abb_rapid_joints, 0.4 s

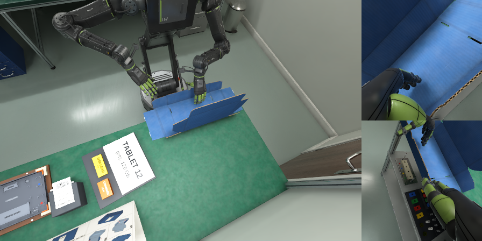R joints 8 81 -21 134 71 -59 7, 328 -274 905, -12 -9 -99, 75 64 -15, 30, tips 55 104 74, 27 143 97, 4 153 102, -18 145 98, -39 123 85. L joints 42 17 -56 103 24 -94 50, 460 27 844, -17 3 -98, -97 14 17, 96, tips 47 30 111, 21 -106 124, 4 -106 125, -12 -107 122, -32 -102 104. Torso joints 431. Base. Camera 918 -349 1740, -32 23 -92, 37 92 10
T_ROB_R: MoveAbsJ [7.9,80.8,-21.1,133.9,71.3,-58.9,7.1], vmax, fine, tool0;
T_ROB_R: g_MoveTo 29.7;
T_ROB_R: Set_thumb [55.1,103.6,74.2];
T_ROB_R: Set_index [26.8,143.3,97.2];
T_ROB_R: Set_middle [4.2,153.4,102.0];
T_ROB_R: Set_ring [-17.6,145.0,97.6];
T_ROB_R: Set_little [-39.5,123.2,84.9];
T_ROB_L: MoveAbsJ [41.7,16.9,-56.0,102.9,23.9,-93.6,50.4], vmax, fine, tool0;
T_ROB_L: g_MoveTo 96.0;
T_ROB_L: Set_thumb [46.5,30.4,111.2];
T_ROB_L: Set_index [21.2,-106.0,124.1];
T_ROB_L: Set_middle [4.3,-106.2,125.5];
T_ROB_L: Set_ring [-12.5,-107.1,121.5];
T_ROB_L: Set_little [-32.3,-101.7,103.8];
Set_torso [431.1];
Set_base [0.0,0.0,0.0];

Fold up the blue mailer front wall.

T_ROB_R: MoveAbsJ [8.2,80.5,-21.2,133.6,71.3,-59.3,6.9], vmax, fine, tool0;
T_ROB_R: g_MoveTo 29.8;
T_ROB_R: Set_thumb [54.9,103.8,74.2];
T_ROB_R: Set_index [26.8,142.8,97.1];
T_ROB_R: Set_middle [4.1,153.5,101.9];
T_ROB_R: Set_ring [-17.6,145.0,97.0];
T_ROB_R: Set_little [-39.8,123.2,85.4];
T_ROB_L: MoveAbsJ [39.5,17.1,-57.2,100.5,21.8,-89.6,50.4], vmax, fine, tool0;
T_ROB_L: Set_thumb [16.8,29.7,114.7];
T_ROB_L: Set_index [21.5,-105.9,124.7];
T_ROB_L: Set_middle [4.2,-106.7,125.8];
T_ROB_L: Set_ring [-12.5,-106.9,121.6];
T_ROB_L: Set_little [-32.0,-101.8,103.7];
